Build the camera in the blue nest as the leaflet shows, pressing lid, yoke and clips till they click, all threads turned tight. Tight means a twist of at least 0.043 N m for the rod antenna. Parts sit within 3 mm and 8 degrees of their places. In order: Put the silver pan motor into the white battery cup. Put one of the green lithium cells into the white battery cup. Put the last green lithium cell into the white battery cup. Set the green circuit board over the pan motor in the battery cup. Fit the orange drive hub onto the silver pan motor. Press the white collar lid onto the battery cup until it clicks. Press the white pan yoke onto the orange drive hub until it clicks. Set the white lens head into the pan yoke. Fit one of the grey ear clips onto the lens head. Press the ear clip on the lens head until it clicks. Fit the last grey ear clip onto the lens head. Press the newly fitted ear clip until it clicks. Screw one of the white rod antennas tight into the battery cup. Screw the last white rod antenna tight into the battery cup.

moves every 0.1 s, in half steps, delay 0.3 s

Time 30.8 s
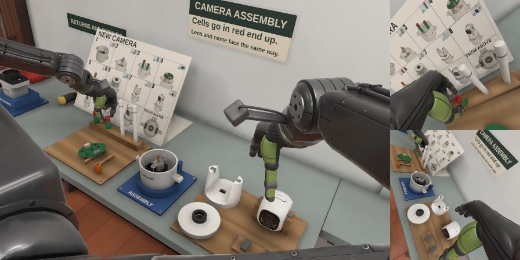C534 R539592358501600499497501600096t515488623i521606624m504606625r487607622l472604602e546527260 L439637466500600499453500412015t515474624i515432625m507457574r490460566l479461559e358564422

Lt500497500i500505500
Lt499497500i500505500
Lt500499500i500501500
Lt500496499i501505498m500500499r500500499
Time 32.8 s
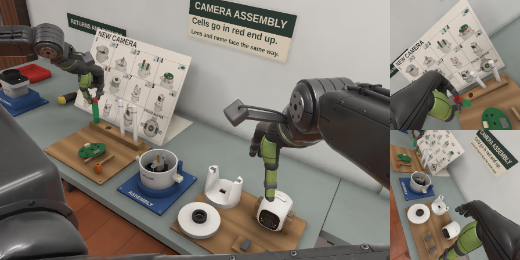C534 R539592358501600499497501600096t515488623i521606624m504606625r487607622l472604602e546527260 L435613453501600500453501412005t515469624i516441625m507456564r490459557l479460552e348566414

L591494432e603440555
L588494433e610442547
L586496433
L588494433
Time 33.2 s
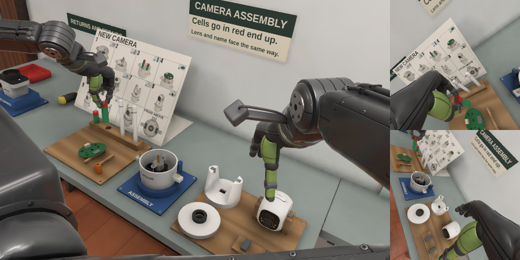C534 R539592358501600499497501600096t515488623i521606624m504606625r487607622l472604602e546527261 L448608438500600500453500412006t515469624i516441625m507455563r490458556l478459551e360558423

L588492433
L588494433499500497500e627468504
L585496434e623472494
L580504439e616484487
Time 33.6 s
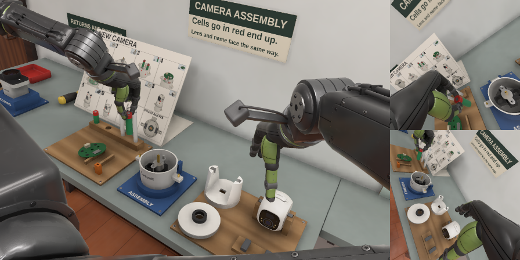C534 R539592358501600499497501600096t515488623i521606624m504606625r487607622l472604602e546527260 L468607424499600500454500411006t515469624i516441625m507455563r490457556l478458551e386547431

L570514446e603498484
L543530467
L513540488
L496526499
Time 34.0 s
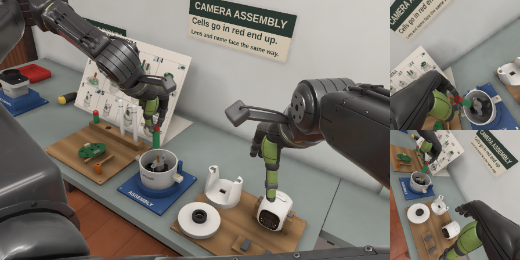C534 R539592358501600499497501600096t515488623i521606624m504606625r487607622l472604602e546527260 L487607410500600500454500411006t515469624i516441625m507455563r490457556l478458551e413542431

hold
L496498500
hold
hold
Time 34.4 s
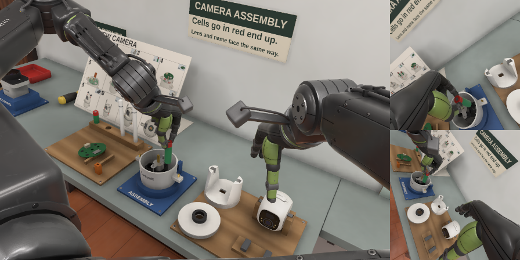C534 R539592358501600499497501600096t515488623i521606624m504606625r487607622l472604602e546527260 L493614406500600500454500411006t515469624i516441625m507455563r490457556l478458551e422545429

hold
L497498501
L495498502
hold
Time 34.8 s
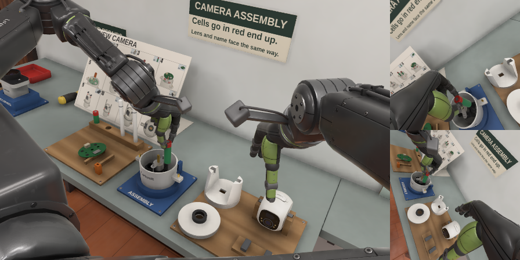C534 R539592358501600499497501600096t515488623i521606624m504606625r487607622l472604602e546527260 L492614406500600500454500411006t515469624i516441625m507455563r490457556l478458551e422545430

hold
L498498499
hold
L499500497502500501500
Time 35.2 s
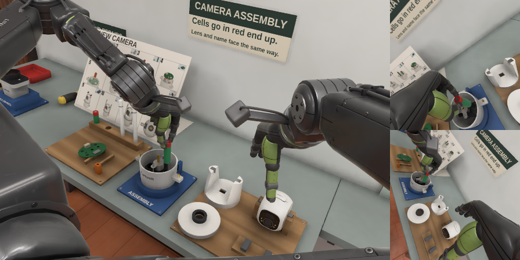C534 R539592358501600499497501600096t515488623i521606624m504606625r487607622l472604602e546527260 L492614406500600500454500411006t515469624i516441625m507455563r490457556l478458551e421545430

L499502497
L499510497502500501500
L498522499
L498530499
L498532499
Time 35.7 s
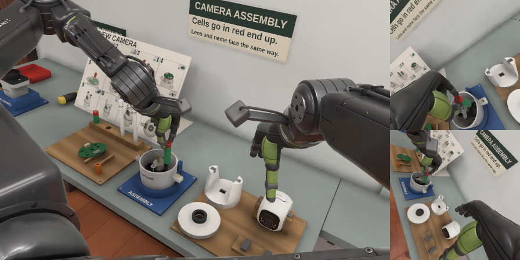C534 R539592358501600499497501600096t515488623i521606624m504606625r487607622l472604602e546527260 L492615406500600501454501411006t515469624i516441625m507455563r490457556l478458551e422545430

L498528499
L498522499e506508500
L498516499
L498510499t503487496
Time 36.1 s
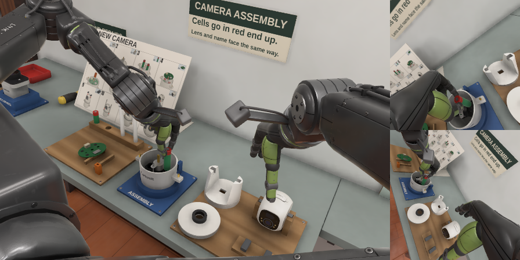C534 R539592358501600499497501600096t515488623i521606624m504606625r487607622l472604602e546527260 L492621406499600501454501411006t515469624i516441625m507455563r490457556l478458551e424549430

L498508499
L497508501
L496508500
hold
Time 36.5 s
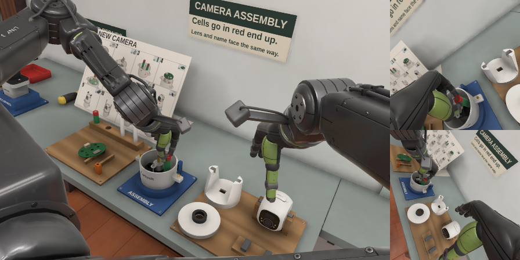C534 R539592358501600499497501600096t515488623i521606624m504606625r487607622l472604602e546527260 L492625406500600501454501411006t516469624i516441625m507455563r490457556l478458551e425551430

hold
hold
L498494499
L496482499500500500500
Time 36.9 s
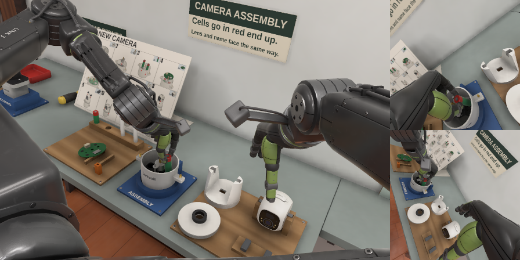C534 R539592358501600500497501600096t515488623i521606624m504606625r487607622l472604602e546527260 L492626406500600502454501411006t516468624i516441625m507455563r490457556l478458551e425552430

L496474499
L496470499
L496470499
L496472499
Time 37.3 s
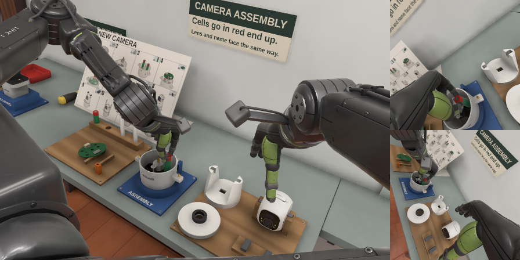C534 R539592358501600499497501600096t515488623i521606624m504606625r487607622l472604602e546527260 L492624406500600501454501411006t517468624i516441625m507455563r490457556l478458551e425551430

L497472501
L497474501e492482499
L498484499e496486499
L496494499t501487497
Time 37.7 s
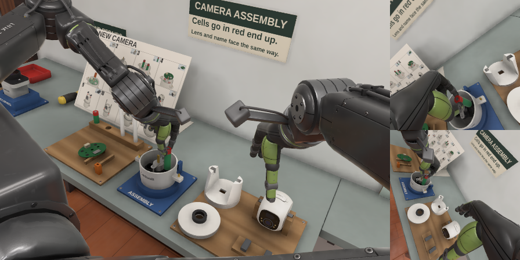C534 R539592358501600499497501600096t515488623i521606624m504606625r487607622l472604602e546527260 L492619406500600501453501411006t517468624i516441625m507455563r490457556l478458551e423548430

hold
hold
L498500499
L498506499502500501500
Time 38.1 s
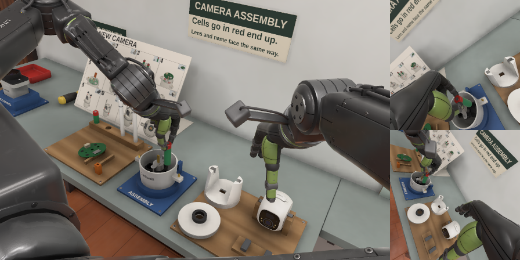C534 R539592358501600499497501600096t515488623i521606624m504606625r487607622l472604602e546527260 L492615406500600501453501411006t517469624i516441625m507455563r490457556l478458551e422545429

L498516499
L498522499
L496528499
L496528499
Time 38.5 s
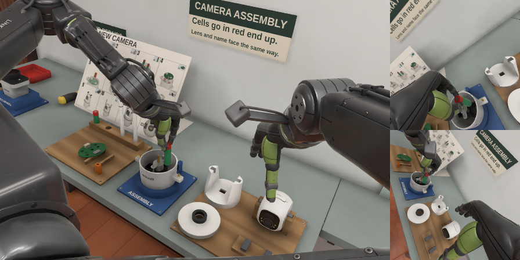C534 R539592358501600499497501600096t515488623i521606624m504606625r487607622l472604602e546527260 L492616406500600502453502411006t517468624i516441625m507455563r490457556l478458551e423546429

L498522499
L498516499
L498512499t500487496
L498510499
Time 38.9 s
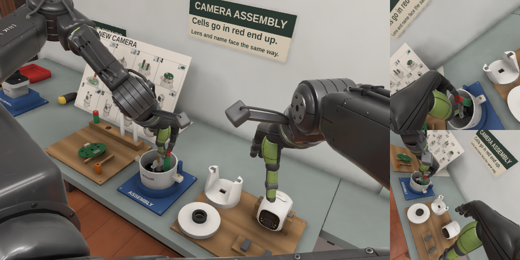C534 R539592358501600499497501600096t515488623i521606624m504606625r487607622l472604602e546527260 L492622406499600502454502411006t517468624i516441625m507455563r490457556l478458551e424549430

L498508499
L496508499
hold
hold
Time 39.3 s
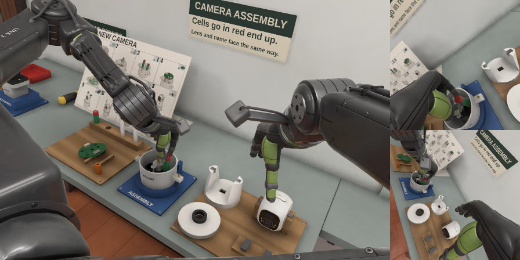C534 R539592358501600499497501600096t515488623i521606624m504606625r487607622l472604602e546527260 L492625406500600502453502412006t516468624i516440625m507455563r490457556l478458551e425552430

hold
L497506501
L497504501
L496494500e498490499
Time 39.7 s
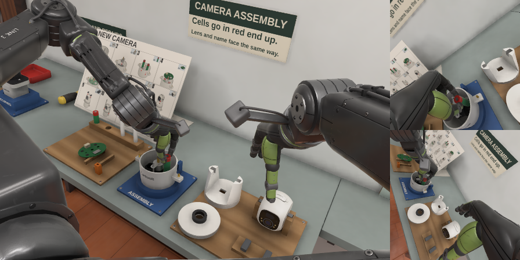C534 R539592357501600500497501600096t515488623i521606624m504606625r487607622l472604602e546527260 L492626406500600503453502412006t516468624i516441625m507455563r490457556l478458551e425552430

L496484500
L496474499
L496470499
L496470499
L498470499
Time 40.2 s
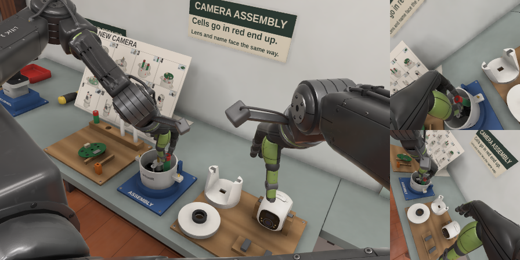C534 R539592358501600499497501600096t515488623i521606624m504606625r487607622l472604602e546527260 L492624406499600502453502412006t515468624i516441625m507455563r490457556l478458551e425550430

L498472499
L498474499
hold
hold
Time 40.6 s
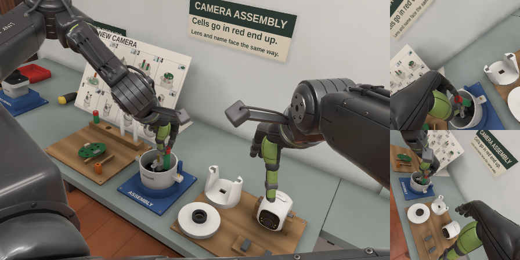C534 R539592358501600499497501600096t515488623i521606624m504606625r487607622l472604602e546527260 L492618406500600502453502412006t515468624i516441625m507455563r490457556l478458551e423547430

L497498501
L497500501497500501500
L499504502496500500500
L497514501496500500500
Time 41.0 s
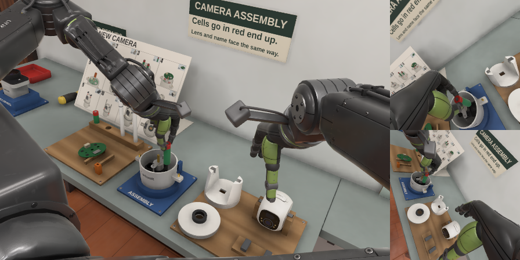C534 R539592358501600499497501600096t515488623i521606624m504606625r487607622l472604602e546527260 L492615406499600502453502411006t515468624i516441625m507455563r490457556l478458551e423546429

L497522501e504508501
L498528499
L499528497
L498524499
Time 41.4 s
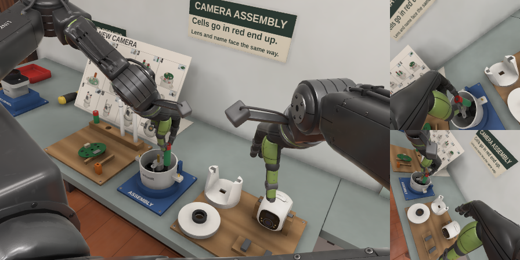C534 R539592358501600499497501600096t515488623i521606624m504606625r487607622l472604602e546527260 L492617406499600500453499411006t515468624i516441625m507455563r490457556l478458551e422547430

L498516499
L498510499
L498508499
L496508499
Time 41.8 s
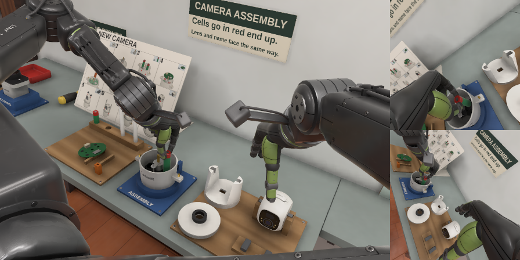C534 R539592358501600499497501600096t515488623i521606624m504606625r487607622l472604602e546527260 L492623406499600499453499412006t515468624i516441625m507455563r490457556l478458551e424550430

L496508499
L498504499
hold
Lt502487495i501511496
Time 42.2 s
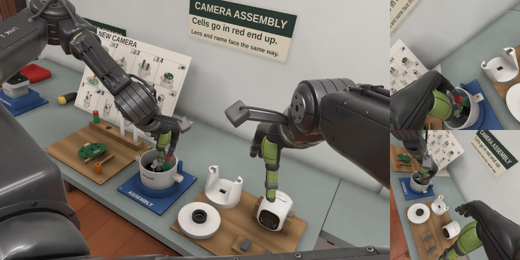C534 R539592358501600499497501600096t515488623i521606624m504606625r487607622l472604602e546527260 L492626406499600500454499411006t515468624i516441625m507455563r490457556l478458551e424552430

hold
L498500499
L498508499
L496518499
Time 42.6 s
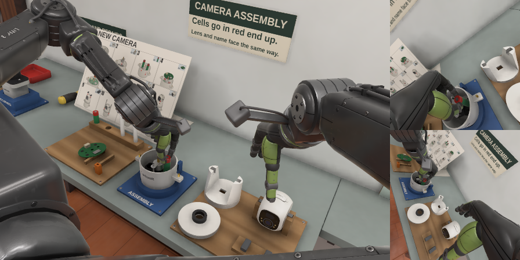C534 R539592358501600499497501600096t515488623i521606624m504606625r487607622l472604602e546527260 L492627406499600500453499411006t515468624i516440625m507455563r490457556l478458551e424552430

L496524499
L498524499
L498522499
L498518499e507506498
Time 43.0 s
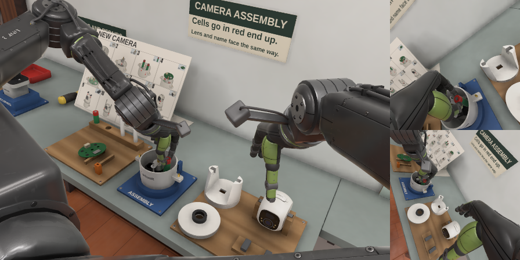C534 R539592358501600499497501600096t515488623i521606624m504606625r487607622l472604602e546527260 L492629406499600500453499412005t516468623i516440625m507455563r490457556l478458551e425553430

L498510499
hold
hold
hold
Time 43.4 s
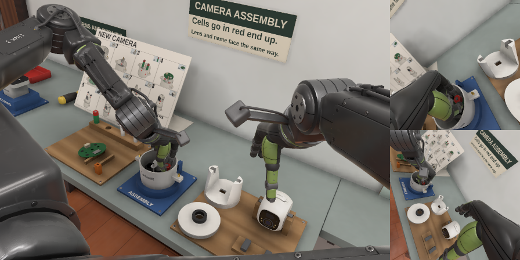C534 R539592358501600499497501600096t515488623i521606624m504606625r487607622l472604602e546527260 L492634406499600499453499412005t516468623i516440625m507455563r490457556l478458551e426556430

Lt501494498i501506498
Lt500499500i500501500
Lt500502500i500498500
hold
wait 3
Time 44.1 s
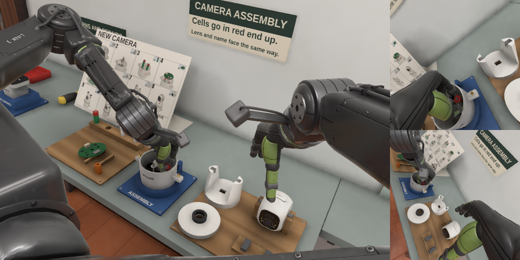C534 R539592358501600499497501600096t515488623i521606624m504606625r487607622l472604602e546527260 L492634406499600500453499412008t516469624i515439625m507455563r490457556l478458551e426556430

hold
L498486499
L496462499
L496440500i500499500m500500501
L493428502t500500501i500498500m500499503r500501502l500501501
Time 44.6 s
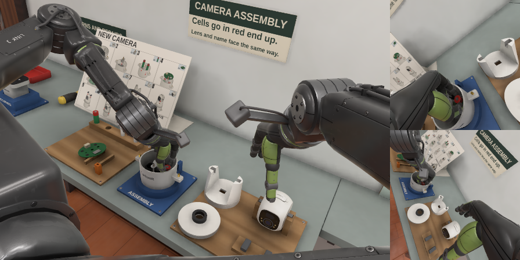C534 R539592358501600499497501600096t515488623i521606624m504606625r487607622l472604602e546527260 L492634406499600500453499412009t516470623i516438625m507455563r490457556l478458551e426556430

L479430511500498500500t499501501m500501506r500502506l501502505e463460503
L456440526500496500500i499498500m500503506r500502504l500502504e437466508
L431456540500494500500m499502506r500501507l501501506e412478511
L417474549500492500500t500501500m499500505r500501505e395494511
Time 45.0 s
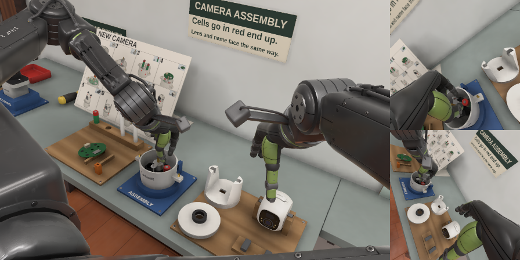C534 R539592358501600499497501600096t515488623i521606624m504606625r487607622l472604602e546527260 L492623407499600500453499412009t516470623i516437625m507455564r490457556l478459551e423550430

L408486554500492500500l501500504e384508506
L407488556500492500500m500500502r500500502l500500502e379516498
L410486555500492500500m500500502r500500501e376520488
L409488553502492501500l500500501e378526478
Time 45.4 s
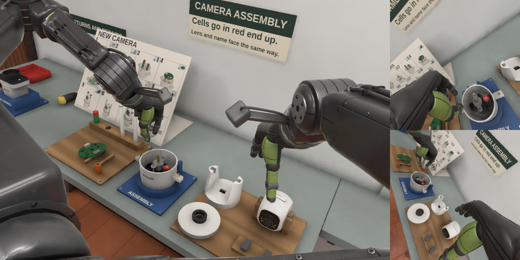C534 R539592358501600500497500600096t515488623i521606624m504606625r487607622l472604602e546527260 L481614413499600500457499410010t515471624i515435625m506457571r490459562l478461556e405545432

L411488553502492501500
L414490557501494503500
L418498563500496504500
L427506572502498505500
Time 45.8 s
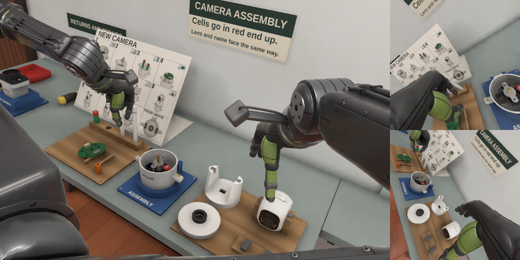C534 R539592358501600499497501600096t515488623i521606624m504606625r487607622l472604602e546527260 L459611427500600499463499407011t515472624i515434625m506457574r490460566l478461559e378550430

L441516580503502508500
L454526585505508510500
L464534587506510511500
L468536588506510511500
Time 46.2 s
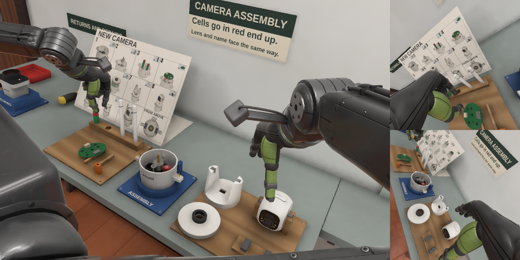C534 R539592358501600499497501600096t515488623i521606624m504606625r487607622l472604602e546527260 L443611439498600500465499406011t515472624i515434625m506457574r490460566l479461560e357560421

L470538583506510511500
L473542575506510511500
L479546559505508508500
L490544532503506503500
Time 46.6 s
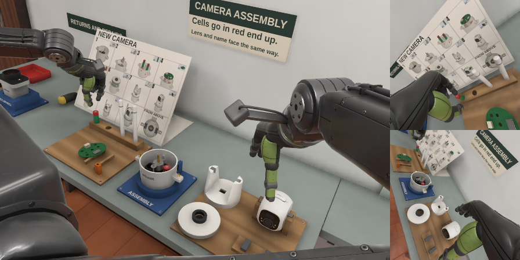C534 R539592358501600499497501600096t515488623i521606624m504606625r487607622l472604602e546527261 L433618461490599504459499409011t515472624i515434625m506457574r490460566l479461560e352564418

L498532512
L499514502502500501500
L501500498502500501500
hold
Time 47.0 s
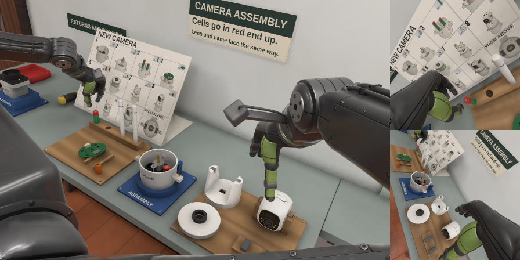C534 R539592358501600499497501600096t515488623i521606624m504606625r487607622l472604602e546527260 L428629474485599507454499411011t515472624i515434625m506457574r490460566l479461560e354564419

hold
hold
hold
L502496494
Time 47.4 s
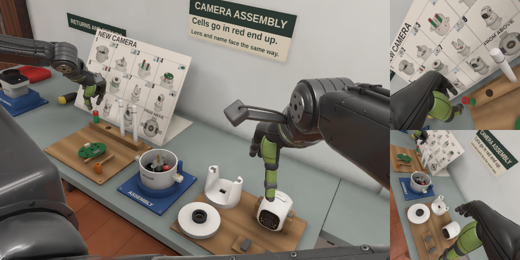C534 R539592358501600499497501600096t515488623i521606624m504606625r487607622l472604602e546527260 L428631474484598508454500411011t515472624i515434625m506457574r490460566l479461560e355564420

hold
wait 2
L501510496t500504500i500496500
L502522494
L500526494i500497500
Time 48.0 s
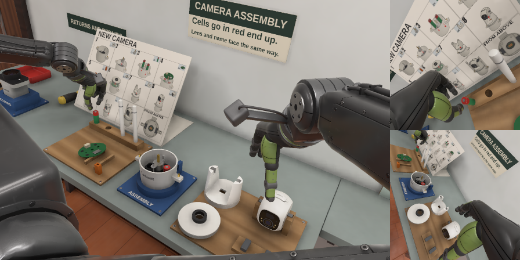C534 R539592358501600499497501600096t515488623i521606624m504606625r487607622l472604602e546527260 L428630474484598508454500411011t515472624i515434625m506457574r490460566l479461560e355564420

L500522496
L499512497
hold
L500498496
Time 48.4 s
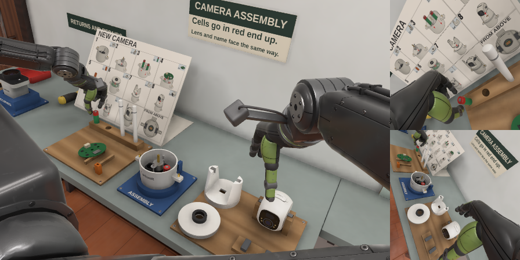C534 R539592358501600499497501600096t515488623i521606624m504606625r487607622l472604602e546527260 L428635473484598508454499411016t515475624i515431625m506456575r490460566l479461560e356565420

hold
Lt500496500i500504500
hold
Lt500496500i500504500
L501498498t500496500i500505500
